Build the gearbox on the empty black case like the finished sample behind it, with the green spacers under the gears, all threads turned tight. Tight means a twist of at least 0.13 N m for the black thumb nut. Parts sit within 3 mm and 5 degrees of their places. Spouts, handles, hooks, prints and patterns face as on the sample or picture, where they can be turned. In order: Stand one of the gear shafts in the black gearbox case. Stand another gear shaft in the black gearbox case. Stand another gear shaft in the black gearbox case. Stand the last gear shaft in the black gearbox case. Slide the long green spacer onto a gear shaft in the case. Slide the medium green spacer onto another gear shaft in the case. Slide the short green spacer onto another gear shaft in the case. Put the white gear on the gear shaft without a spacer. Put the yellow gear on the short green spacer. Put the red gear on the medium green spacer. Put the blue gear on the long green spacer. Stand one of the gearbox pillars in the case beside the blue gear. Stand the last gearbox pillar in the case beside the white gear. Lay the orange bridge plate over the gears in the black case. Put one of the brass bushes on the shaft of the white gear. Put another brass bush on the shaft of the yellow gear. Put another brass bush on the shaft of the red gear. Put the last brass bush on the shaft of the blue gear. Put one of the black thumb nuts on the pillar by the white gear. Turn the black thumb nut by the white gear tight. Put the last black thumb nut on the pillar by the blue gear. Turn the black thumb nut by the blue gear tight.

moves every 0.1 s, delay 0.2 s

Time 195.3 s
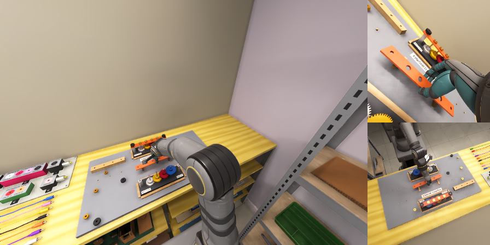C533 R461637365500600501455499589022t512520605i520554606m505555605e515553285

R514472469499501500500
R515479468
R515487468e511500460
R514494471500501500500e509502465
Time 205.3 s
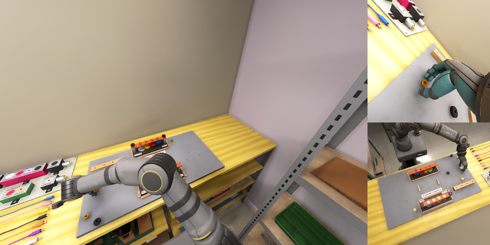C533 R394648329500600500457500590023t513521604i520557605m505558605e482574302

Rt500503500i500496500m500496500
Rt500503500i500496500m500495500
Ri500495500m500495500
Rt500503500i500495500m500495500
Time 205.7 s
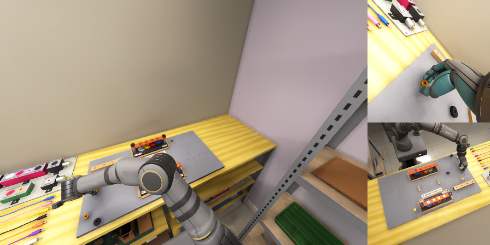C533 R394648329500600500457500590016t513524604i520552605m505553605e482574302

Rt500498500i500501500m500495500
Rt500501500i500499500m500499500
Rt500505499i499497499m500499499
hold
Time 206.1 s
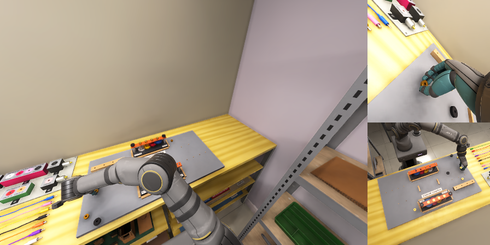C533 R394648329500600500457500590013t513524604i520550606m505549606e482574302

hold
Ri500497499m500498499
hold
R501495500t501505499
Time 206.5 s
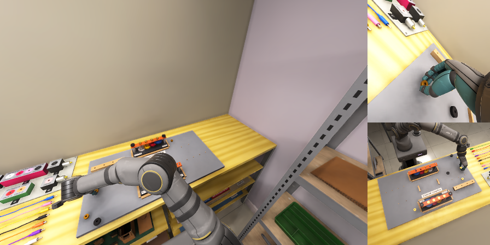C533 R394648329500600500457500590012t512525604i520549605m505549605e482574302

R502489501
R507484501
R514484503t501505499
R525483504
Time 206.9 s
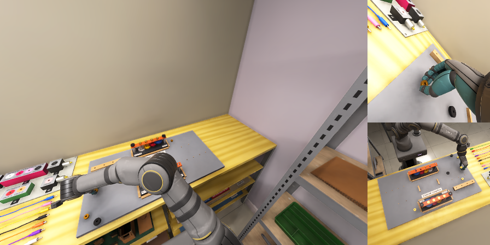C533 R395644329500600500457500590011t513525604i520549605m505549605e483573302

R536482506i499497499
R547479508t500506498e541470492
R556477510m500497499
R561476510t500507498i499496499
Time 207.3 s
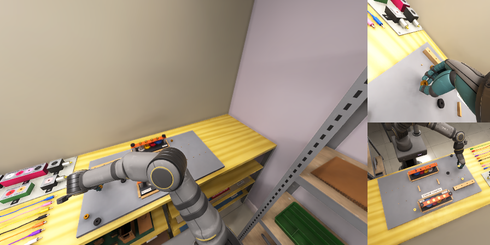C533 R405639330500600500457500590011t513526604i520549605m505549605e493565300

R563475510
R563475510
R563476510
R563480511
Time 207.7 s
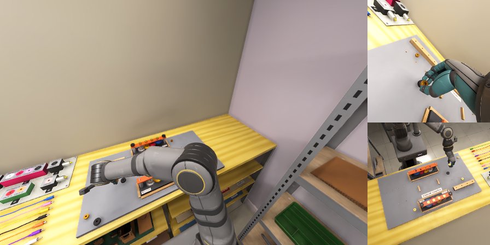C533 R429630334499600500457499590011t513526604i520549606m505549605e509554288

R563485511
R557490510
R548494509
R536499506
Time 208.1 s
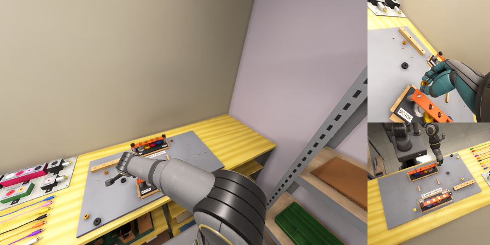C533 R450625337500600500457499590011t512526604i520549606m505549605e517551266

R525504505
R515506503
hold
hold
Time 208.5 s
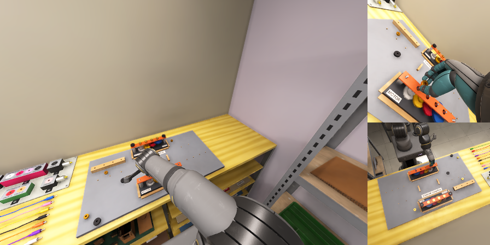C533 R458626338499600500457500590011t512526604i520549606m505549605e520552260

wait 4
R500500501
hold
hold
R499504502
R499507502
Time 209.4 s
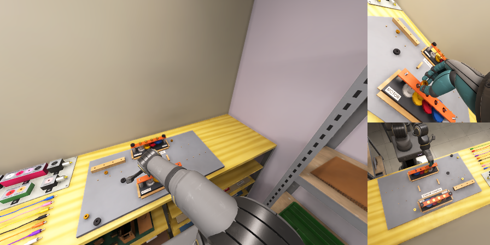C533 R458626338500600500457500590011t512526604i520549606m505549605e520552260

R499509502
R499508501
hold
R500503501t502506499
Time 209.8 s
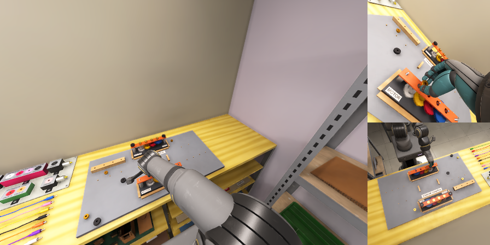C533 R458629339500600500457500590011t512526604i520549606m505549605e519552262

hold
hold
hold
R501502501
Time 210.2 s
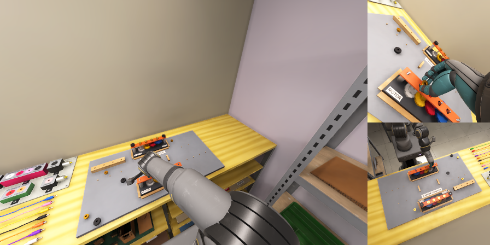C533 R457630339500600500457500590011t514526604i520549606m505549605e519552262

R501504501
R501505501
R501505501
Rt500507498
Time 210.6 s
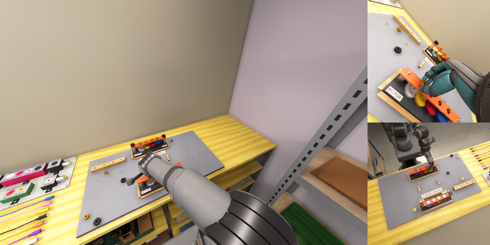C533 R458631339500600500457500590011t514526604i520549606m505549605e519552262

R500502501
hold
hold
hold
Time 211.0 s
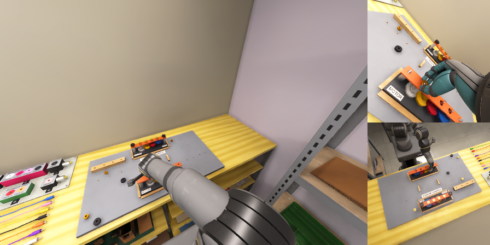C533 R458632339500600500457500590011t513526604i520549606m505549605e518552263

Rt500505499i499497499m500498499
Rt500502500i500499500m500499500
Rt500499500i500501500m500501500
Rt500499500i500501500m500502500
Rt500498500i500502500m500502500
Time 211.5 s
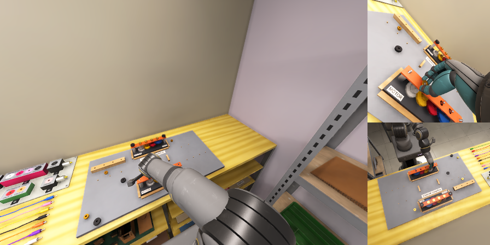C533 R458632339500600500457500590012t513525605i520549606m505549605e518552263

Rt500498500i500503500m500503500
Rt500497500i500503500m500503500
Rt500498500i500505500m500504500
Rt500501500
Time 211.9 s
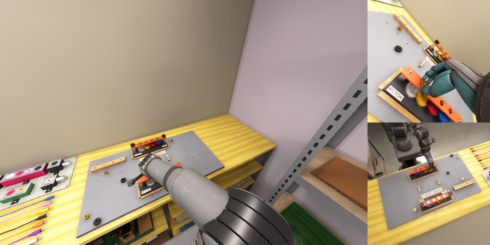C533 R458632339500600500457500590017t513523605i520552606m505552605e518552263

Rt500501500
hold
hold
R501499501
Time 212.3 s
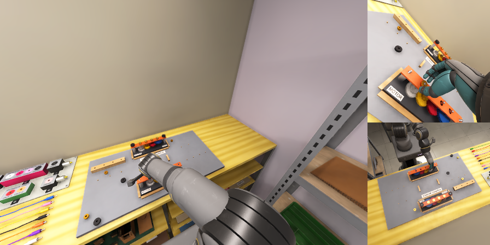C533 R458632339500600500457500590021t513523605i520556606m505555605e518552263

R501494501
R501489500
R502487497
R503489494
R505493491
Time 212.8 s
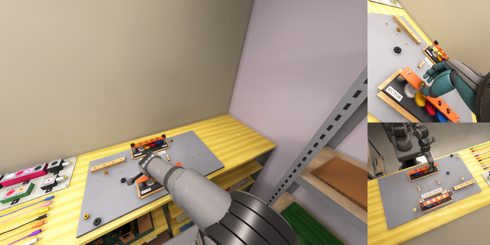C533 R458629338500600500457500590021t513523605i520556606m505555605e519552261

R506497490
R505499493
hold
hold
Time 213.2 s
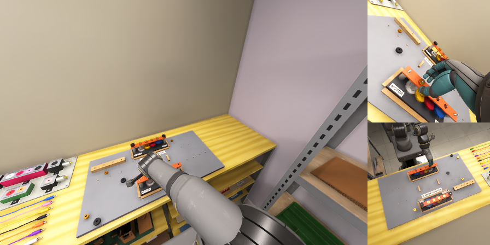C533 R459627335500600500457500590021t513523605i520556606m505555605e521553257

hold
R500503500
R500505499
R500507499
R500507500
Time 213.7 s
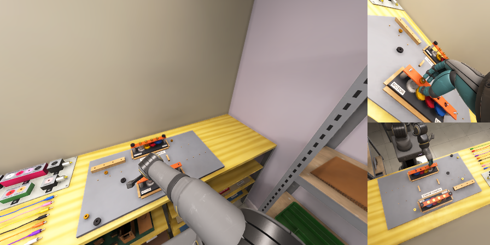C533 R459628334500600500457500590021t513523605i520556606m505555605e521553257

R501507501
R501508501
R500508501
R501509500
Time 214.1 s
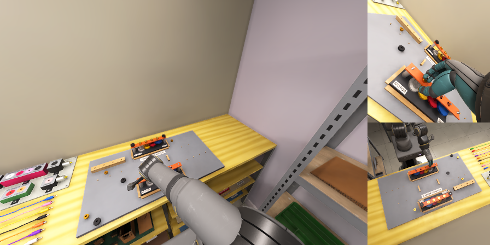C533 R459630335499600501457499590020t513523605i520555605m505555605e520553257

R501511500m501501500
R501513500i500501500
hold
R502513499i500502501m500503501
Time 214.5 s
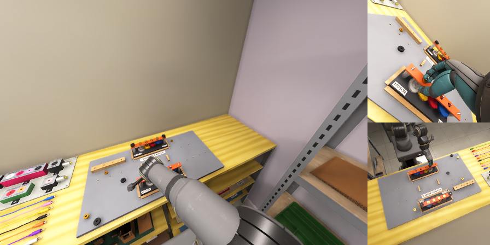C533 R459631335499600502457498590019t513523605i520554605m505554604e520553258

hold
Ri500503502m501504502
Ri500504502m501505503
R502511499t500497500i500507502m501508503
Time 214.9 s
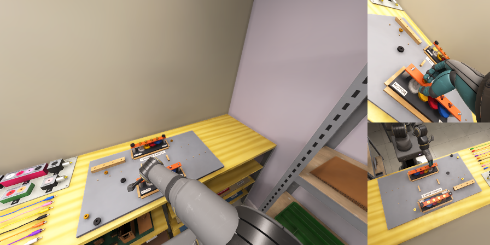C533 R459631335498600502457497590019t513523605i520554604m505554604e520553258

R502504499i500509502m501510503
R501495500i500510502m501511502
R497489502497498498500i500509502m501510502
R491484504498495499500t500499500i501507501m501508502
R484487505499491499500i500498500m500499500
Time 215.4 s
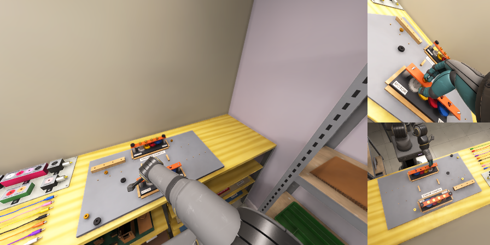C533 R459629334500600501457499590031t513520605i520563606m506563606e521553257

R478493507500488500500i500496499m499495499
R469499510500484500500i500495499
R463501512500481500500
R458502513500479500500
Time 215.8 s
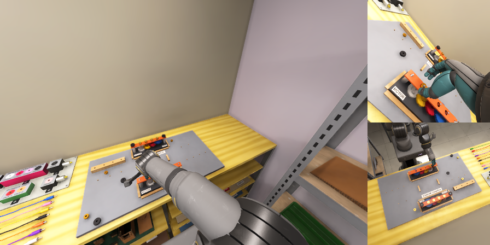C533 R454626336500600500448500585030t513519605i520561606m506562606e520551264

R457504513500478501500m500499500
R456507513500478501500
R456510513500477501500
R455512513500477501500
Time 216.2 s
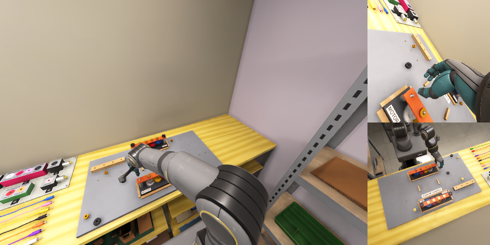C533 R438627341501600500426501567028t513519605i520560605m505560606e515552279

R456512513500477501500
R456512513500478501500
R456512513500478501500
R456512513500478501500
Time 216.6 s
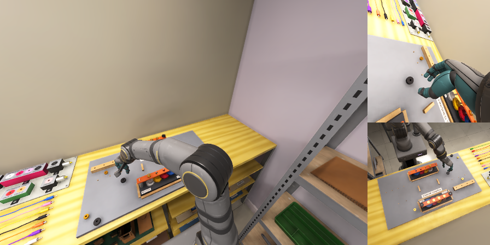C533 R422631345501600500410501544028t513519605i520560605m505560606e508557295

R456512513500477501500
R457512512500478500500
R458512512500478500500
R463510511500481501500
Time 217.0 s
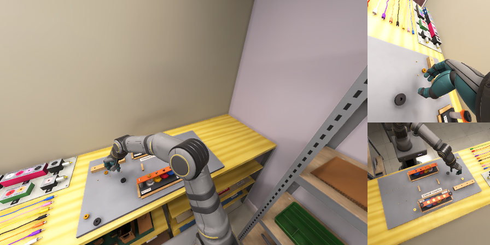C533 R409635349500600500402501522028t513519605i520560605m505560606e499569310

R470509510500484501500
R479507507500489501500
R485507505500493501500
R492505503501496501500
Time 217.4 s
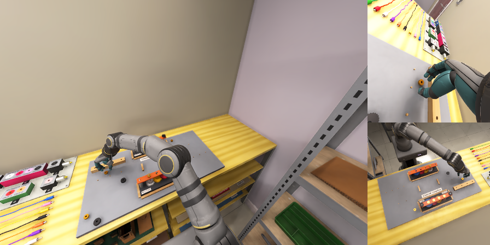C533 R396639352501600499400501500028t513519605i520560605m505560606e489584317

hold
hold
hold
hold
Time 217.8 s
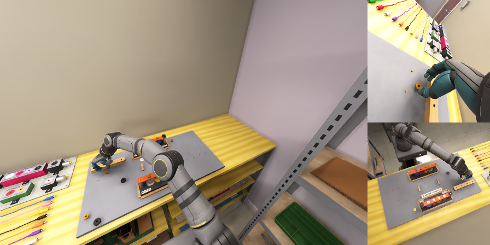C533 R393641353500600500400500495028t513519605i520560605m505560606e486587318

hold
hold
R502498500
hold
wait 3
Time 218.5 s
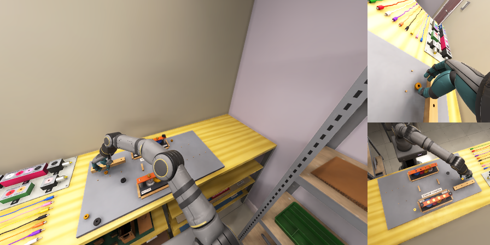C533 R393640353500600500400500495028t513519605i520560605m505560606e487587318

R501508501
R501515501499500500500
R501520501
R501519500
R501513500
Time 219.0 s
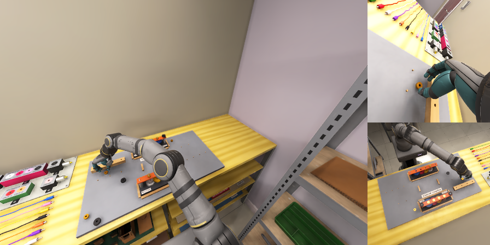C533 R393643354500600500400500495028t513519605i520560605m505560606e487588319

hold
hold
R501500500
hold
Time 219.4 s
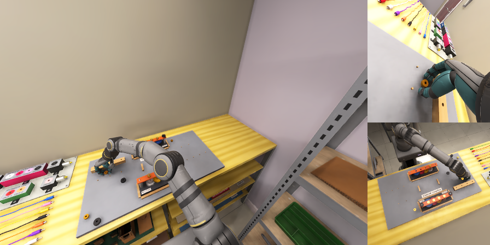C533 R394648353500600499400500495028t513519605i520560605m505560606e487589319

Rt500503500i500497500m500497500
Rt500506500i500494500m500494500
hold
Rt500505500i500494500m500494500
Rt500505500i500494500m500494500
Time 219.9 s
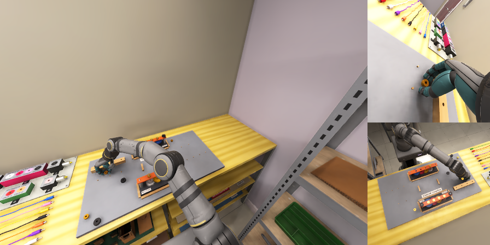C533 R394648353500600499400500495019t513524605i520555606m505555606e487589319

Rt500505500i500494500m500494500
Rt500501500i500494500m500498500
Rt500505498i499498499m500498498
Rt500509497i499498498m500497498
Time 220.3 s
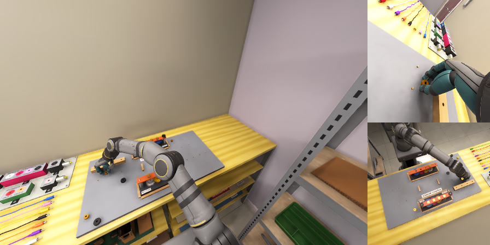C533 R394648353500600499400500495013t513525605i521549606m505551606e487589319

Rt501510497
Rt501507498
hold
R501498501
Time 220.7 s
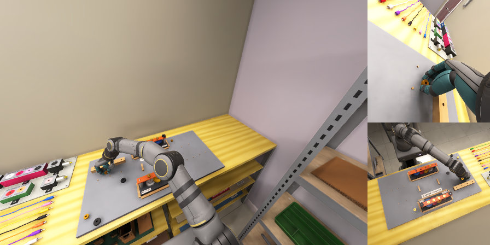C533 R394648353500600499400500495012t513527604i520551605m505551606e487589319

R502492500
R503486500500501500500
R508484499500504500500
R514487498500507500500i499497499
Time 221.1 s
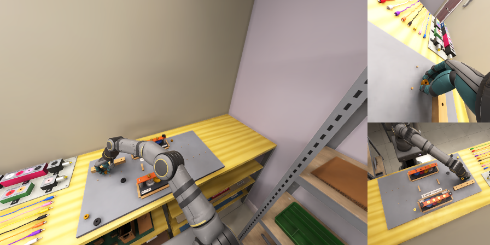C533 R394645353500600499400500495012t513527604i520551605m505551606e487588319

R523488497500510500500t500507498m500496498
R531487496500514500500
R539486495500517500500
R545485494500520500500
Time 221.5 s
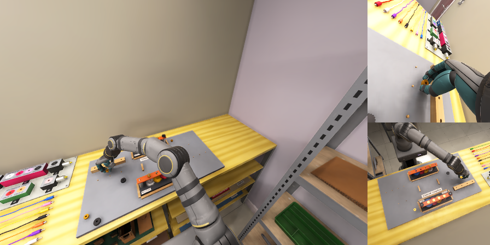C533 R400642352500600500400500506012t513527604i520551605m506551605e494578316

R549484493500522500500
R550484493500523499500
R549484492499523499500
R549485493499523499500
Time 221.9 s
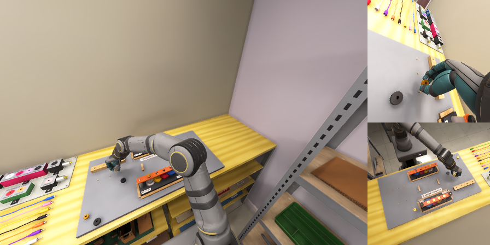C533 R418636350500600500406500534012t513527604i520551605m506551605e505563306

R549484493499522500500
R549484493500522500500
R549484493500522499500
R549484493500523499500
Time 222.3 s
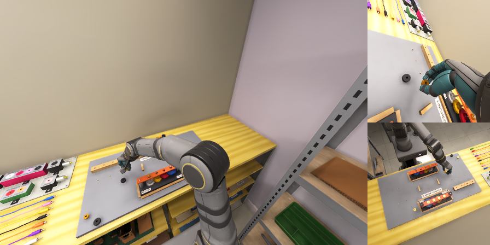C533 R432631347499600500416499555012t513527604i520551605m506551605e512554289

R549486493500523499500
R548488493499522499500
R547492493499521499500
R544495494499520499500
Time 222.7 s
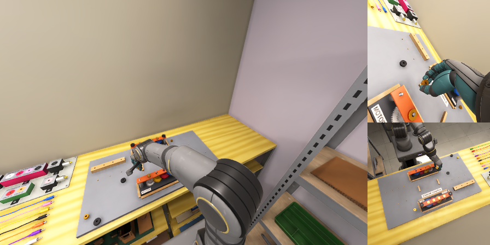C533 R451626344500600500437500578012t513527604i520551605m506551605e518551272

R537498495500517499500e503504465
R529500496500513499500
R520503498500509499500
R513506499500506500500
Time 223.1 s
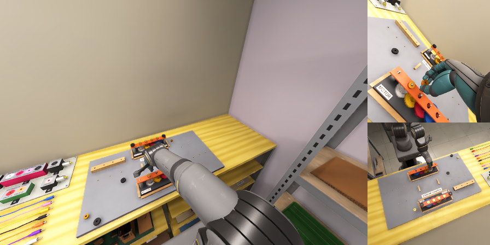C533 R462625342500600500452500588012t513527604i520551605m506551605e519552260

R508505500500504500500
R504503501
hold
hold
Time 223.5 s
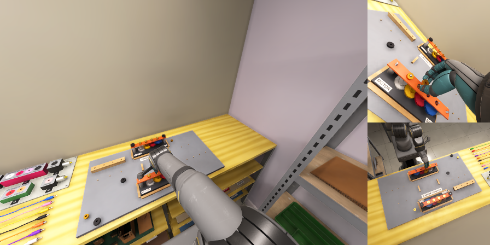C533 R466627342500600500458500591012t513527604i520551605m506551605e519553257

hold
hold
hold
R500500501
R499501501
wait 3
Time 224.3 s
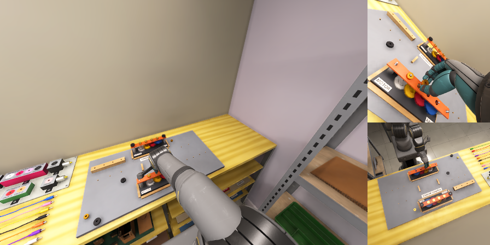C533 R466627342500600500457500591012t513527604i520551605m506551605e519552258

R500503501
R500506501
R500509501
R500508501
hold
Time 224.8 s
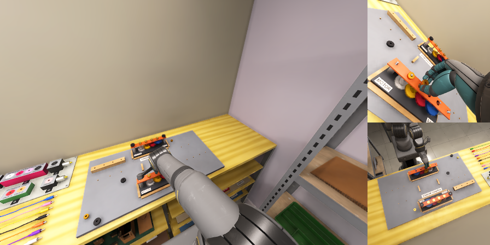C533 R466629342500600500457500590012t513527604i520551605m506551605e519552258

R501503501
hold
hold
hold
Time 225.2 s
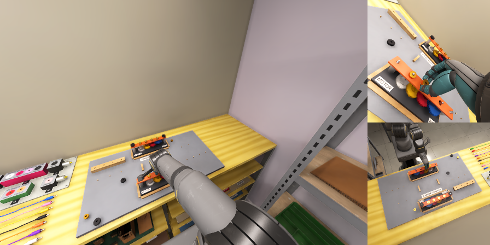C533 R466630342500600500457500590012t513527604i520551605m506551605e519552259

R501501501
R501503501
R501505501
R501506501
hold
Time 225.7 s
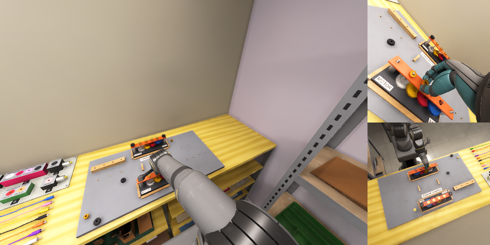C533 R466631342500600500457500590012t513527604i520551605m506551605e518552259

hold
hold
Rt500504499i500499500m500498499
Rt500500501i500499500m500500501
Rt500499500i500501500m500501500
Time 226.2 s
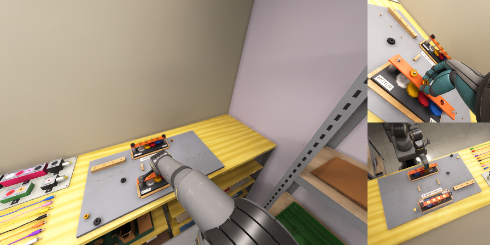C533 R466632342500600500457500590013t513526605i520551605m506551606e518552260

Rt500498500i500502500m500502500
Ri500503500m500503500
Rt500498500m500503500
Ri500502500
Ri500502500m500502500
Rm500502500
Ri499500500
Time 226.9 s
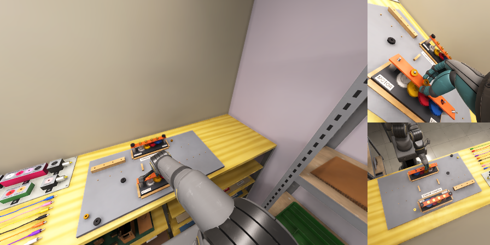C533 R466632342500600500457500590019t513523605i520555605m506555605e518552260

Ri500499500
hold
R500497501
R500492501
R501488499
R503487497i500501500
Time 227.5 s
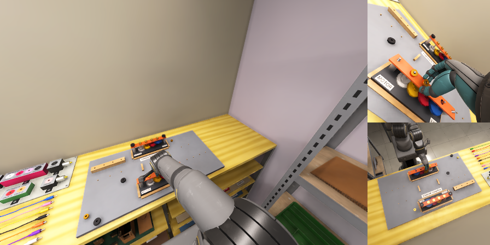C533 R466631342500600500457500590019t513523605i520554605m506556605e518552259

R504489494
R505493491
R505497492i500501500
R504500495
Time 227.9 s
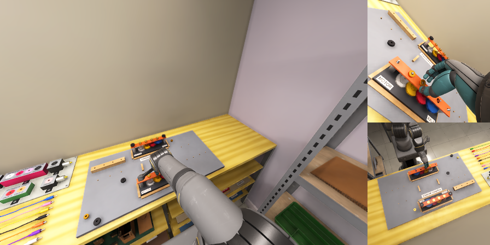C533 R467627340500600500457500591020t513523605i520555605m506556605e520553255

hold
hold
hold
R500502501
R500505501
